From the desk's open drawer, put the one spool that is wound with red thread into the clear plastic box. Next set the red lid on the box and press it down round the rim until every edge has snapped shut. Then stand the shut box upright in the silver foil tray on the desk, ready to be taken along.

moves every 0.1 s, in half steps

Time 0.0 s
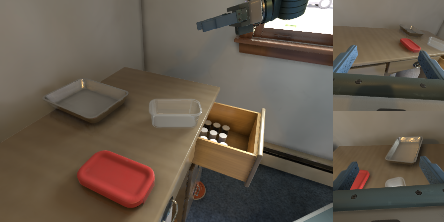C536 R520527381404529499504519598110e613472453 L512548199435507576575489566110e625527201

R503496501 L502498499
R503500501e502506499 L502500499
R503510501e502516499 L502510499e497510499
R504524500e504532500 L504524500e497526499
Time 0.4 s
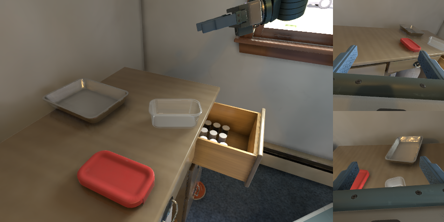C536 R520528381404529499504519598110e613473453 L512549199435507576575489566110e625527201

R504538500e506552499 L504540500e497540499
R503552498e520576498 L503552498e496546500
R502560499e529594495 L502562499e493548499
R502558499e523584496 L502558499e493548499
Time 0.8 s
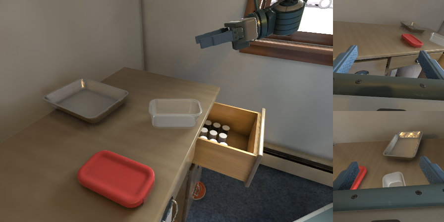C536 R520537381404529499505519598110e616484453 L512559199435507576575489566110e625534201

R502552499e511568499 L503554501e496548500
R503548501e502556499 L502548499e497550499
R503548501e502556499 L502550499e497550499
R504546500e497550499 L502548499e497550499
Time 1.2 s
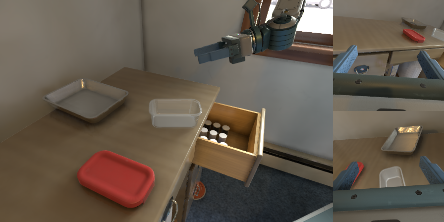C536 R520547381404529499504519598110e617495453 L512568199435507575575489566110e625543201

R503546498e497550499 L503546498e497550499
R503546498e496548500 L504546500e499552498
R503548501e500556500 L504550500e497552499
R503548501e503558498 L503550501e497550499
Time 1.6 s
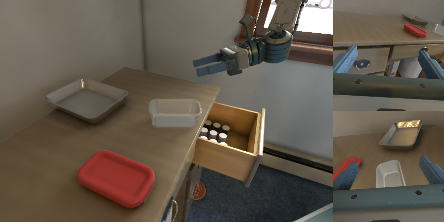C536 R520555381404529499504519598110e617503453 L512577199435507576575489565110e625552201

R503548501e503556498 L502548499e497548499
R502546499e497550499 L502546499e497548499
R502544499e491542500 L502544499e497550499
R502536499e474520503 L502538499e502552499
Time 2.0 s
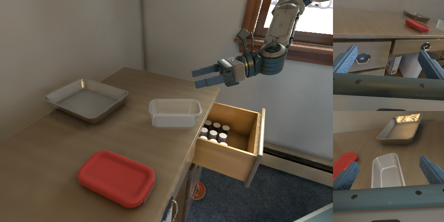C536 R520564381404529498504519598110e617512453 L512585199435507576575489565110e625561201

R503524501e472506504 L502526499e502542499
R503510501e480500502 Le500524500
Re496502500
hold
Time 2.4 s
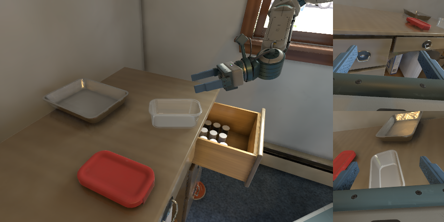C536 R520566381404529499504519598110e613512453 L512588199435507576575489566110e625566201

L504498500
hold
hold
R504498500497502499460
R507498501493506499460
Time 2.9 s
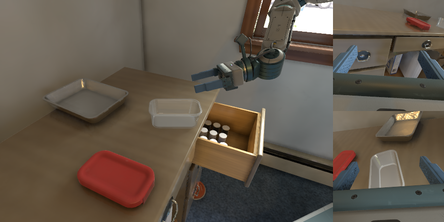C536 R520567381404529499505520598110e613512453 L512588199435507576575489566110e625566201

R513496502485512502460
R515496503478516501500
R518496504471522502460
R520498503466526501472
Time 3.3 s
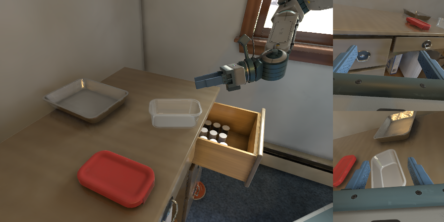C536 R522566382404529504513531594060e619519452 L512588199435507576575489566110e625566201

R523500503464528502500
R523500503463528500500
R523500503464528502500
R522502502463528500500
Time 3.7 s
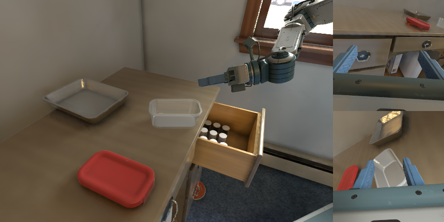C536 R525567382406530513527550582050e628532448 L512588199435507576575489566110e625566201

R522504502463528503500
R521504500464528502500
R519506501463528503500
R519506501463528503500
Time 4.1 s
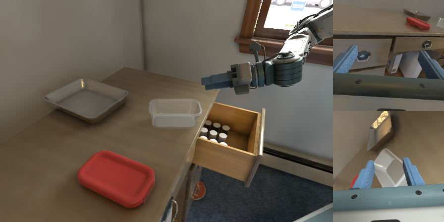C536 R528568383408533522539567563050e634544442 L512588199435507576575489566110e625566201

R517508502463528503500
R517508502464528502500
R516510500464528502500
R516512500463528503500
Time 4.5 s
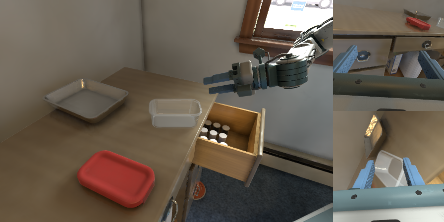C536 R531570383412537529547579540050e638553435 L512588199435507576575489566110e625566201

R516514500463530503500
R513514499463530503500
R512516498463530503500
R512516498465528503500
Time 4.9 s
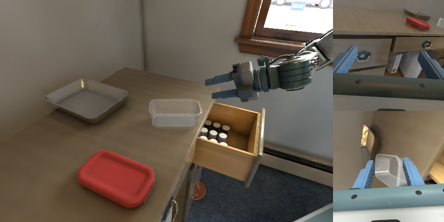C536 R533573383417543536550586512050e641560428 L512588199435507576575489566110e625566201

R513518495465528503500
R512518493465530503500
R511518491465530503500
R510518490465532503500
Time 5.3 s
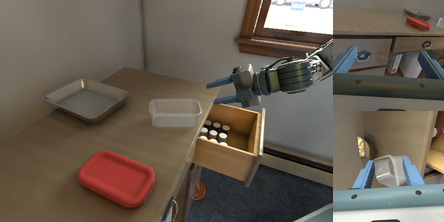C536 R535576381422549540547587486050e642567420 L512588199435507576575489566110e625566201

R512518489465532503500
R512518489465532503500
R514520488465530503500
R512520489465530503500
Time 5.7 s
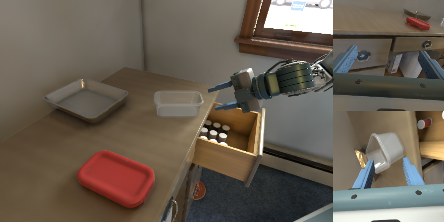C536 R537580379429556543540582460050e642573412 L512588199435507576575489566110e625566201

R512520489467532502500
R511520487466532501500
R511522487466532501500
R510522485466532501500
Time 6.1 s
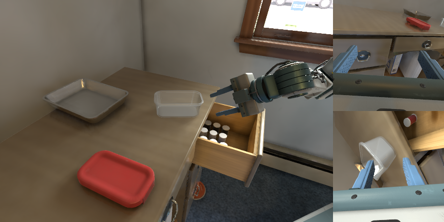C536 R538584377437564544529572437050e641577407 L512588199435507576575489566110e625566201

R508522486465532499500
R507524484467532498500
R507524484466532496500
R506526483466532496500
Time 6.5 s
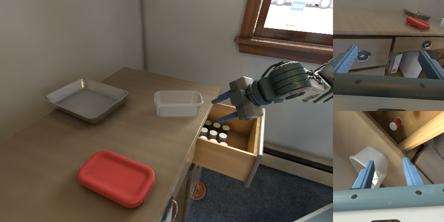C536 R539588375445572541515558420050e638579403 L512588199435507576575489566110e625566201

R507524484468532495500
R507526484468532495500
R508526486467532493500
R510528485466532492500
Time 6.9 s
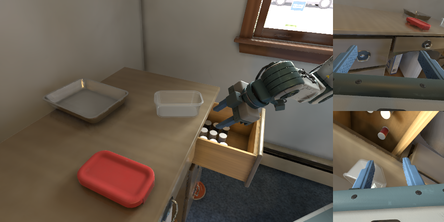C536 R540593372454581536500540408050e634579403 L512588199435507576575489566110e625566201

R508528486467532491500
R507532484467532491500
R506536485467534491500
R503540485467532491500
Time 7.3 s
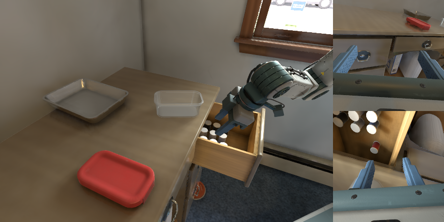C536 R541599369465590527483522404050e630577406 L512588199435507576575489566110e625566201

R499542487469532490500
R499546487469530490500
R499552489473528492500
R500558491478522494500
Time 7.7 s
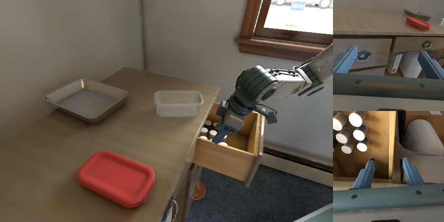C536 R541607367474595516466506406050e627575409 L512588199435507576575489566110e625566201

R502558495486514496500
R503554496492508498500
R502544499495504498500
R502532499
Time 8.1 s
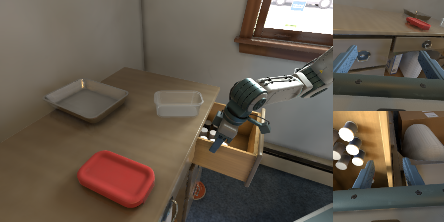C536 R541617366477597511459501409050e630576408 L512588199435507576575489566110e625566201

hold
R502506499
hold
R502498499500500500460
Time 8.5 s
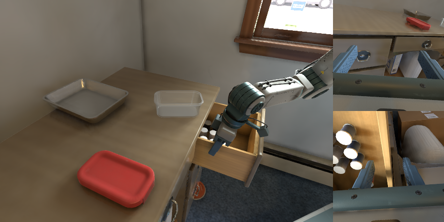C536 R541620366477597511459500409050e630577407 L512588199435507576575489566110e625566201

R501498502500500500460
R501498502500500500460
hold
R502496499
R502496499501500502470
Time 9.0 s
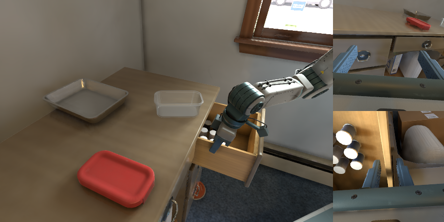C536 R541620366477597511459500409017e630577407 L512588199435507576575489566110e625566201

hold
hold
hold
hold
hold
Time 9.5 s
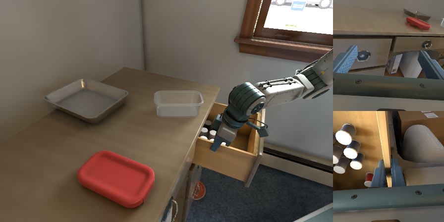C536 R541620366476597511459500409009e631577407 L512588199435507576575489566110e625566201

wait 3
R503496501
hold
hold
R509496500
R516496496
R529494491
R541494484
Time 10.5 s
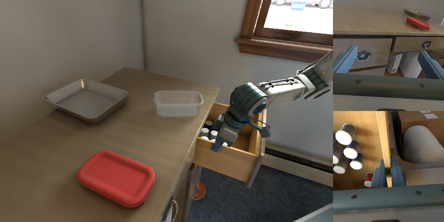C536 R542620365476597511459500409009e632577407 L512588199435507576575489566110e625566201

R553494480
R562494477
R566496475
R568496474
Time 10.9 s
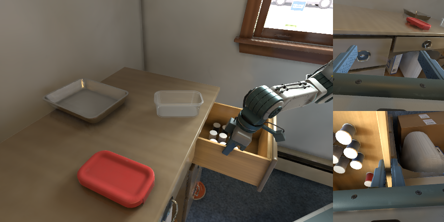C536 R551619361476596511459500409009e641579403 L512588199435507576575489565110e626566201

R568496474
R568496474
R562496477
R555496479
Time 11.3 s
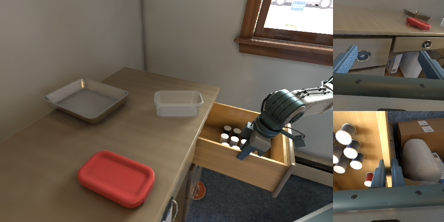C536 R562619357476596511459500409009e653581396 L512588199435507576575489566110e625566201

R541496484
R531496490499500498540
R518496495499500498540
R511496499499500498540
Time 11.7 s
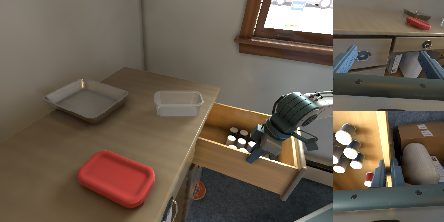C536 R567619354476597511459500409009e659581391 L512588199435507576575489566110e625566201

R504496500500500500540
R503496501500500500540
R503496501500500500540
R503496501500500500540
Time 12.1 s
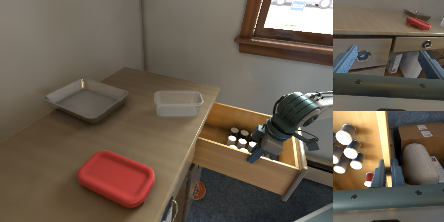C536 R568619354476597511459500409009e659581391 L512588199435507576575489566110e625566201

R503496501500500500540
R503496501500500500540
hold
hold
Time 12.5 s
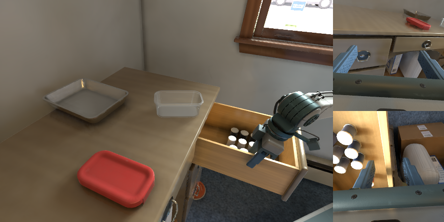C536 R568619354476597511459500409049e659581391 L512588199435507576575489566110e625566201

hold
hold
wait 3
R501490502
R501478502
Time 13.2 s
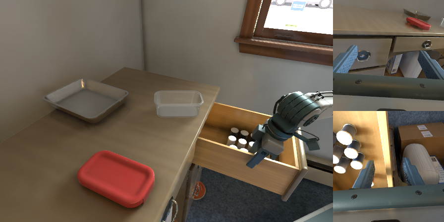C536 R568619354476597511459500409050e659581391 L512588199435507576575489566110e625566201

R497460506
R490446515501500502500
R476438534505500504500
R465440556506500506500
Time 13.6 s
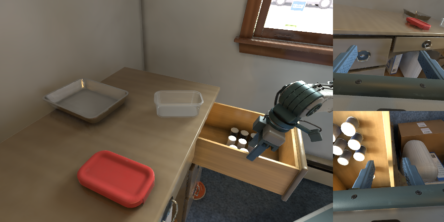C536 R567612355476596511459500409050e654580397 L512588199435507576575489566110e625566201

R455460580508500507500
R449484597508500507500
R447516603508502507500
R448542596507502505500
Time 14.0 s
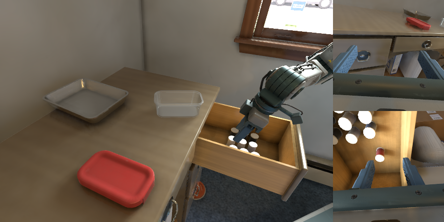C536 R558607371472595516459503409050e641566422 L512588199435507576575489565110e625566201

R446566576503502505500
R445582558500502504500
R449584540496502505500
R454578528496502505500
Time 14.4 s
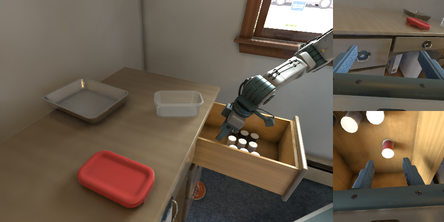C536 R549620383470594517457503410050e637561428 L512588199435507576575489566110e625566201

R466558517495502503500
R477538508495500503500
R489518501
hold
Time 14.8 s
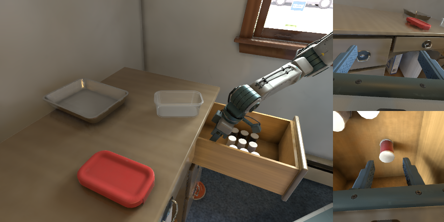C536 R544629385469594515457500410050e637564425 L512588199435507576575489566110e625566201

R500500500
hold
hold
R506498503502498499500
R510498506503498498500
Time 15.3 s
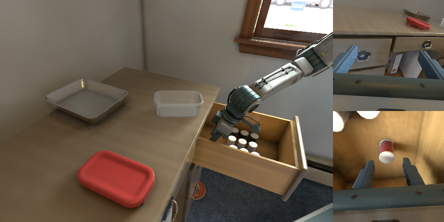C536 R544629386469594515457500410050e637564425 L512588199435507576575489566110e625566201

R512504505503496496500
R509510504499496498500
R501520502497496499500
R494526501
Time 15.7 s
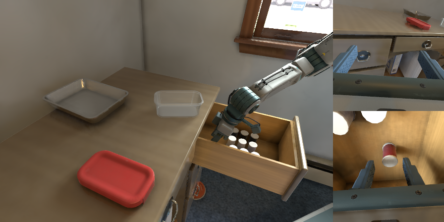C536 R545632387469594514459500409050e638563425 L512588199435507576575489566110e625566201

R485530502499498503500
R483530503500500504500
R486528503
R490524503501502502500
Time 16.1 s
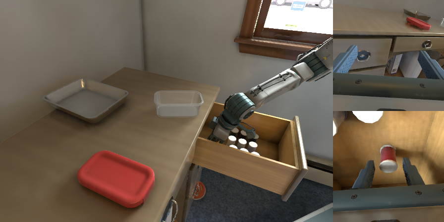C536 R542637387468594514460500408050e638567422 L512588199435507576575489566110e625566201

R495518503
R498512501
hold
hold
